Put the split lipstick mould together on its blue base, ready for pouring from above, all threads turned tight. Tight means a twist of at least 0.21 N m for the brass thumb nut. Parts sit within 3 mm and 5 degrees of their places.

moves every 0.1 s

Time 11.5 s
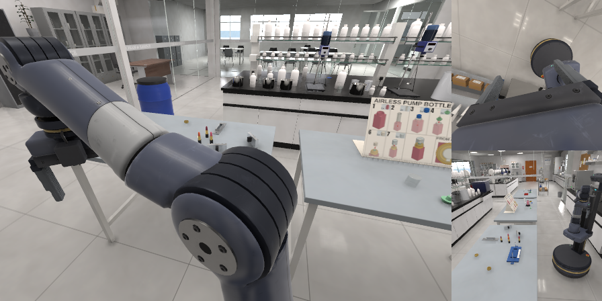C531 R435569328500600500591501541110e505536288 E477531

R501499500
R501498500
R501495500e500495500
R501490500e501489500
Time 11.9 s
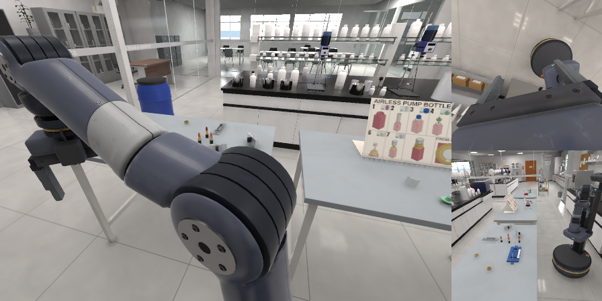C531 R435569328500600500591500541110e505537288 E477531

R501485500e501484500
R501481500e500481500
R501477500e500479500
R501473500e499479501
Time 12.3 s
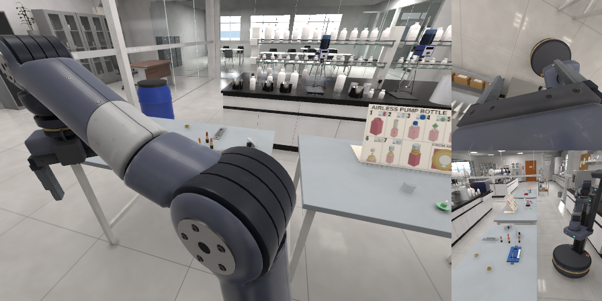C531 R435569328500600500591500541110e505537288 E477531

R501474500e499479501
R501477500e500479500
R502478500e501479500
R502479500e500480500
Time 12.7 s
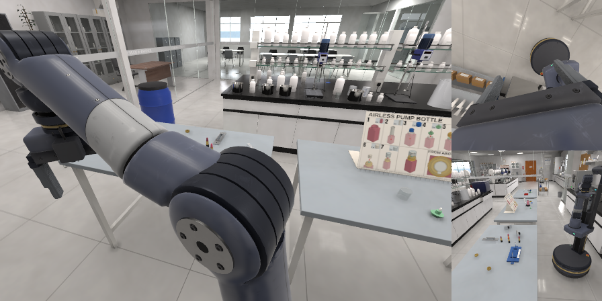C531 R436567328500600500591500541110e504538288 E477531

R501480500e500480500
R501480500e500479500
R501479500e500479500
R501479500e500479500
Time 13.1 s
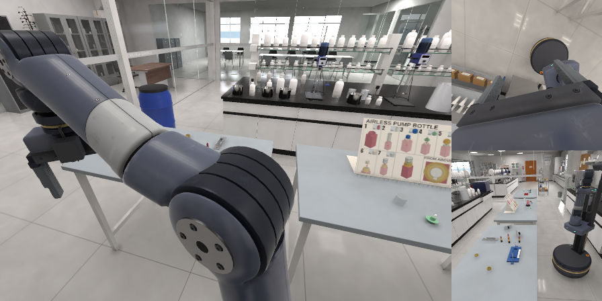C531 R435567328500600500591500541110e504538288 E477531

R501480500e500480500
R501480500e501480500
R502479500e501480500
R502479500e500480500
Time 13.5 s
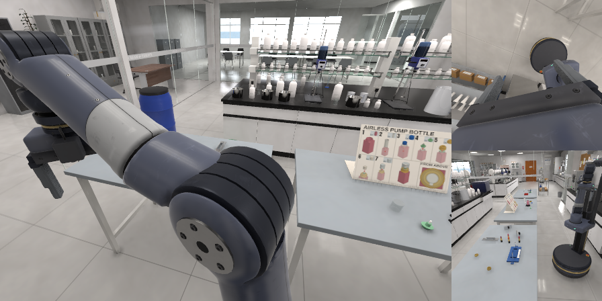C531 R436567328500600500591500541110e504538288 E477531

R501479500e500480500
R501480500e500479500
R501480500e501480500
R501479500e500480500
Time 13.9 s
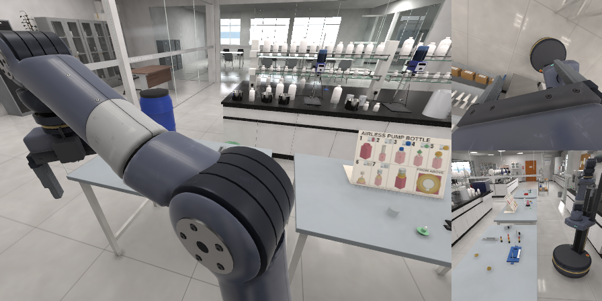C531 R435567328500600500591500541110e504538288 E477531

R501480500e500480500
R502480500e501480500
R502480500e501480499
R501484500e502479499
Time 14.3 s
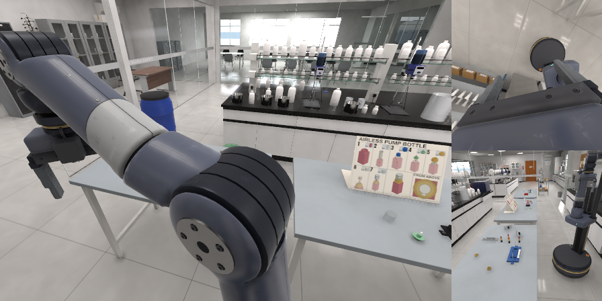C531 R435568328500600500591500541110e505538288 E477531

R501488500e502482499
R501493500e501490499
hold
hold
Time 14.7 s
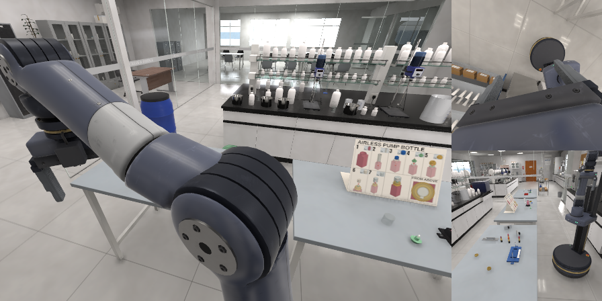C531 R435569328500600500591500541110e505536288 E477531

hold
hold
B501501499
B504503497
R501499500 B509506494
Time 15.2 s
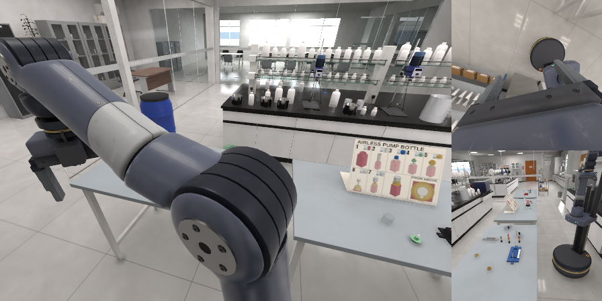C531 R435569329500600500591500541110e505536288 E477531

B516509490
B522513485
B527517482
B531519479
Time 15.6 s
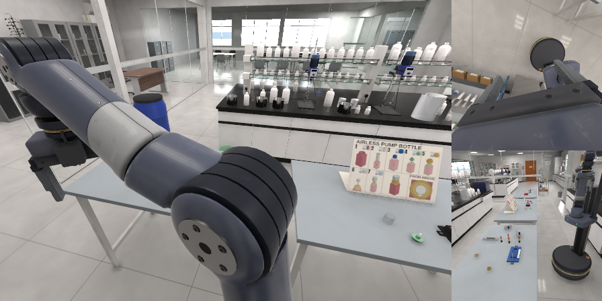C531 R435569328500600500591500541110e505536288 E477531

B536522475
B541525472
B545527470
B550529467
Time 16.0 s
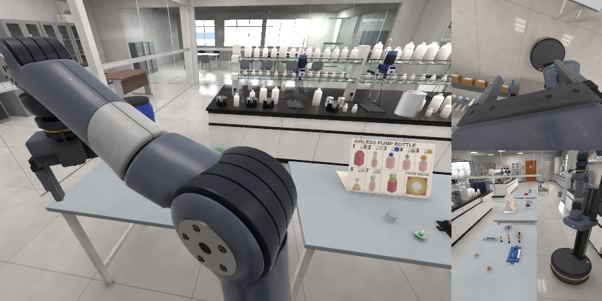C531 R435569328500600500591500541110e505536288 E477531

B552531465
B556533462
B557534461
B560535459
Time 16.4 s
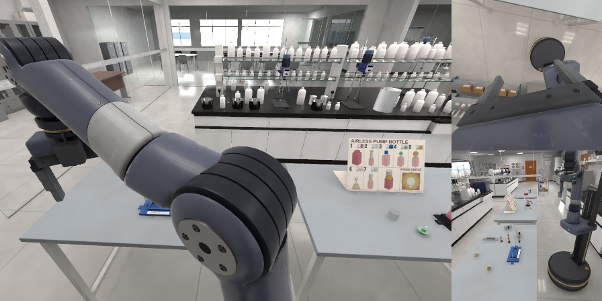C531 R435569328500600500591500541110e505536288 E477531

B560535459
B561535459
B562536459
B562537458
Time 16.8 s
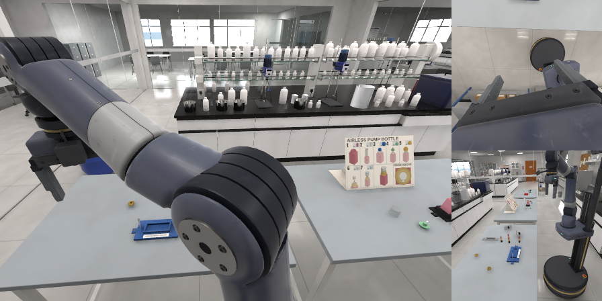C531 R435569328500600500591501541110e505536288 E477531

B559536460
B558535460
B557533462
B553531464
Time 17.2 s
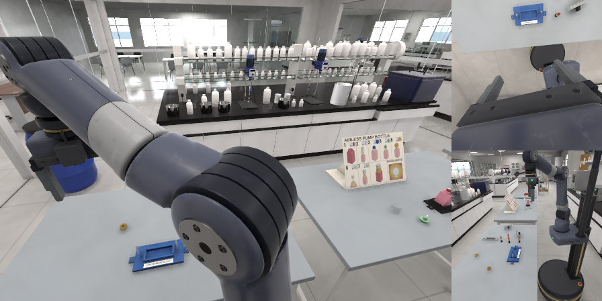C531 R436569328500600500591500541110e505536288 E477531

B550530466
B547528469
B544526471
B539523473
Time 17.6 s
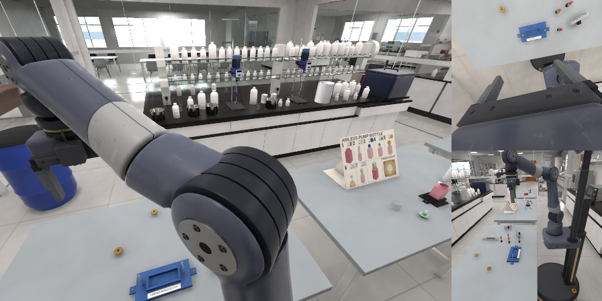C531 R436569328500600500591500541110e505536287 E477531

B533520477
B529518480
B523515484
B518511488
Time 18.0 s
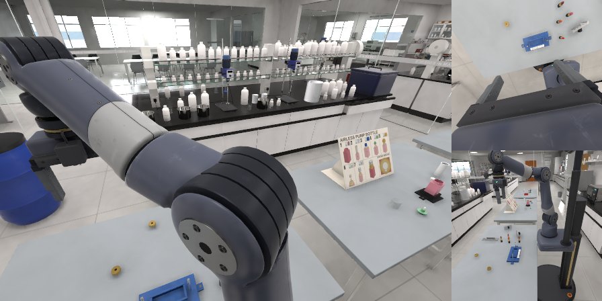C531 R436569328500600500591500541110e505536287 E477531

B512507492
B507504495
hold
hold
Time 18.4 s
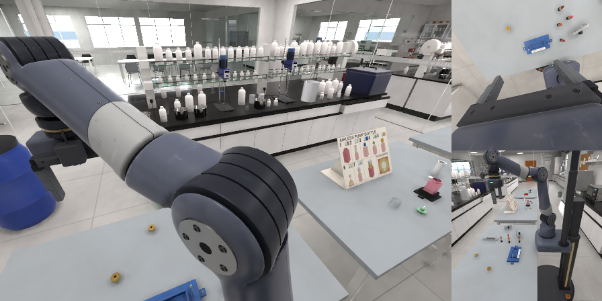C531 R436569328500600500591500541110e505536287 E477531

hold
hold
hold
hold
E504507
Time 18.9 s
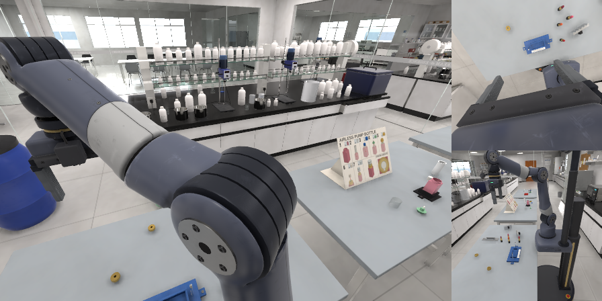C531 R435569328500600500591500540110e505536288 E477531

E517529
E535560
E550586
E554593
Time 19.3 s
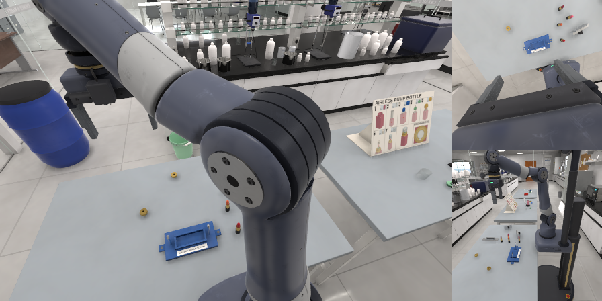C546 R451565339500600500596500526110e513532289 E486546

E546577
E528547
hold
hold
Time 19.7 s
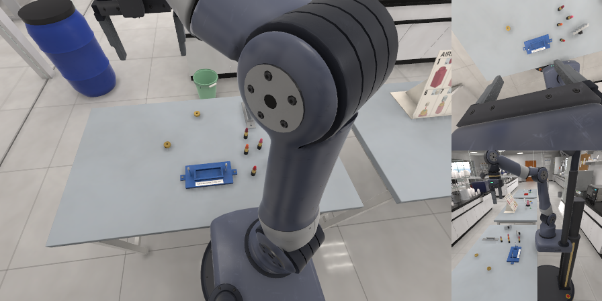C558 R464561348500600500599500514110e520529289 E493558

hold
hold
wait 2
R507504501500497500500
R513510504500494500460
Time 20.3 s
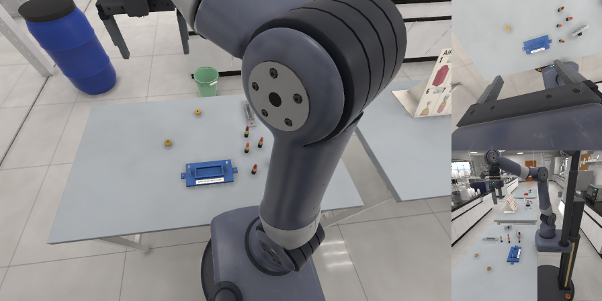C559 R466563348500600500599500517110e521529289 E493558

R524518507500489500460
R533526510500484500460
R541533512500480500460
R546538514500477500460
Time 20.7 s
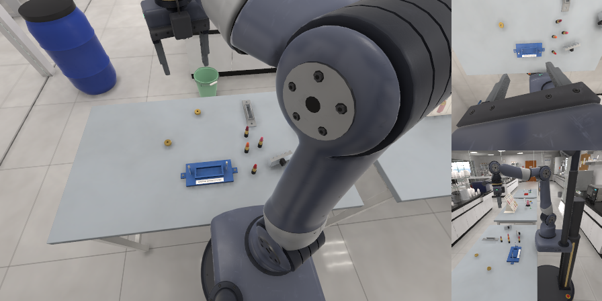C559 R481576353500600500591501542075e527527285 E493558

R548539515500476500462
R549540516500476500500
R548540515500476500500
R547539515501476500500
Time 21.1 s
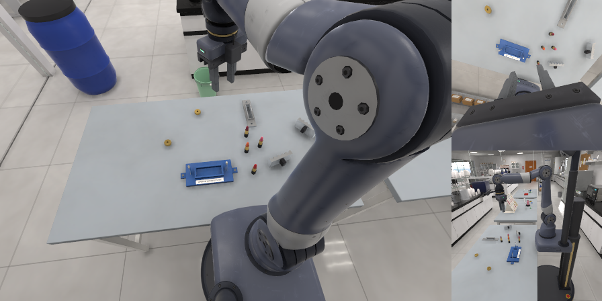C559 R501594361499600499570501571041e532526283 E493558

R548540515501476499500
R547539515500476499500
R547540516500476500500
R548540516501476500500
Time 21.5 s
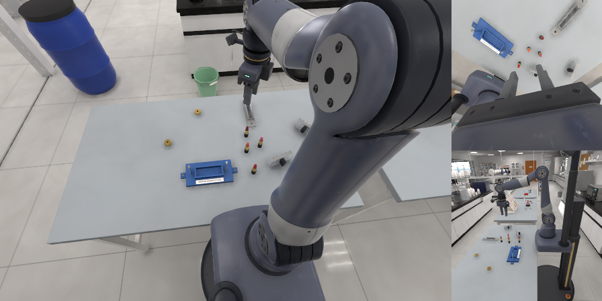C559 R522611368499600499540501592041e534527288 E493558

R548540516501476499500
R548540516500476499500
R546540516500476500500
R547540516501476500500
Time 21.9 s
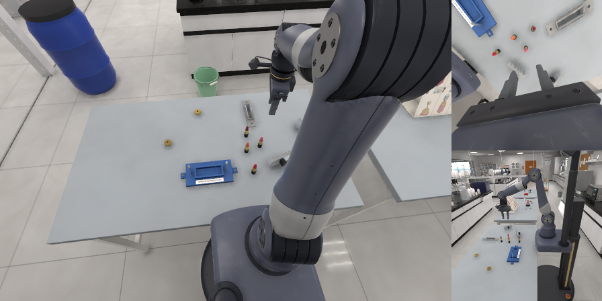C559 R542630375499600499505501600041e538530299 E493558

R547539516501476499500
R548540516500475499500
R547540516500476500500
R547540516501476500500
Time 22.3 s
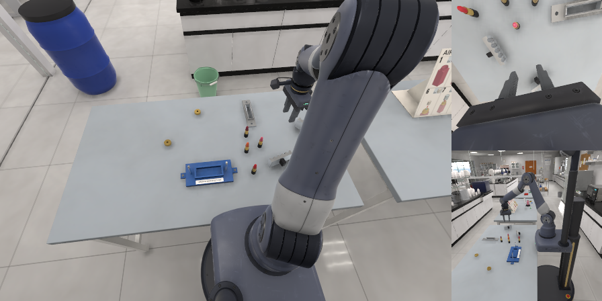C559 R563647382499600499469500595041e547537314 E493558

R547540517501476499500
R545539516501477499500
R542536515500478500500
R536530513500481500500
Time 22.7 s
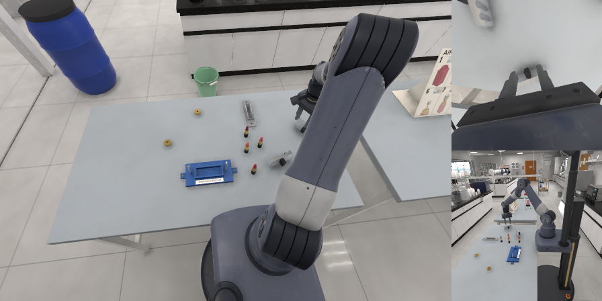C559 R582664389499600499439500579041e558549328 E493558

R525521509501487499500
R515513505501492499500
R507505502
R502501501
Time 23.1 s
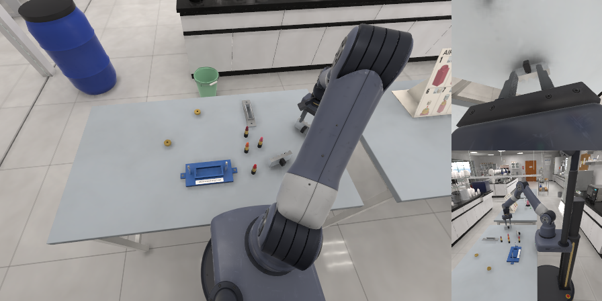C559 R588669391500600500431500572041e563555332 E493558

hold
hold
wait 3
R499499498
hold
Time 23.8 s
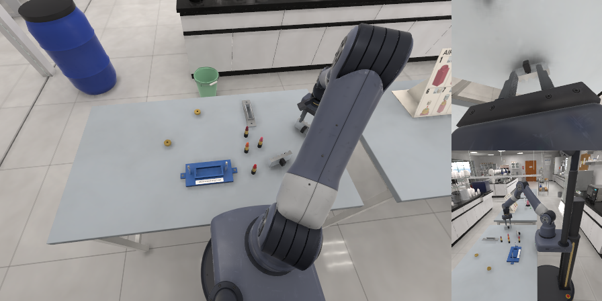C559 R588669391500600500431500572041e563554332 E493558

R500499499
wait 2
R500503499
R500507499
R500513500
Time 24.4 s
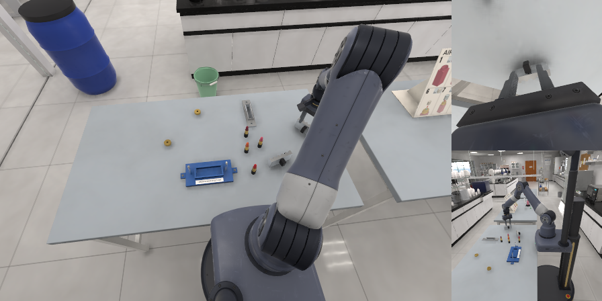C559 R588670391500600500431500572041e563555333 E493558

R500519500
R501522500
R501521500
R500515500
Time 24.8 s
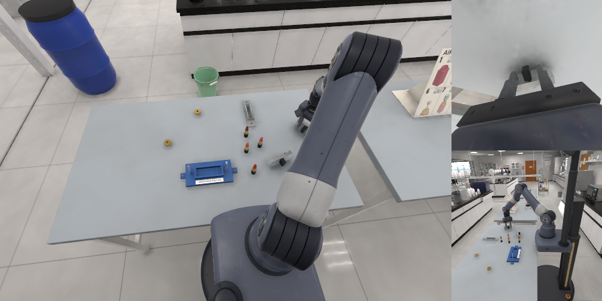C559 R588680391500600500431500572041e565560337 E493558

R500509499
R500504499
hold
hold
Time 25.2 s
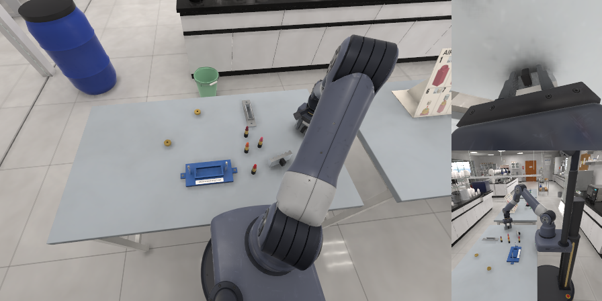C559 R588682391500600500431500573041e566562338 E493558

R500499499500499500460
R500499499500499500460
R500499500500500500461
hold
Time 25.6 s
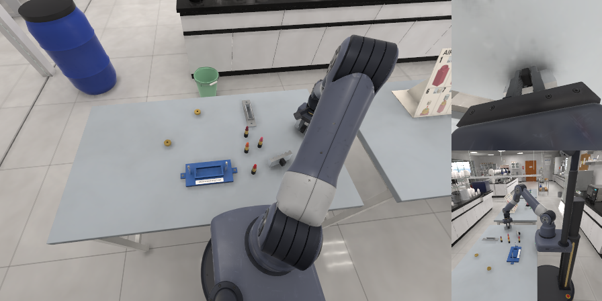C559 R588682392500600500431500572017e566562338 E493558

hold
hold
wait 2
R500494499
R499488499
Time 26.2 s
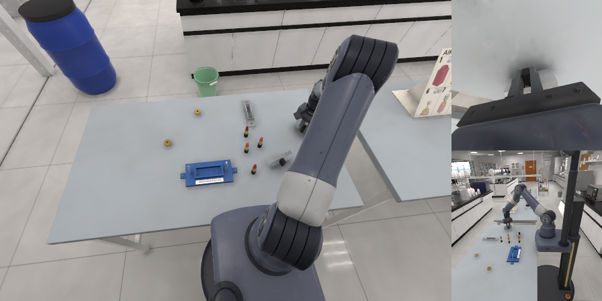C559 R588682391500600500431500572016e566561338 E493558

R498479498500501500500
R496471496500503500500
R488468490500508500500
R478470484500514500500
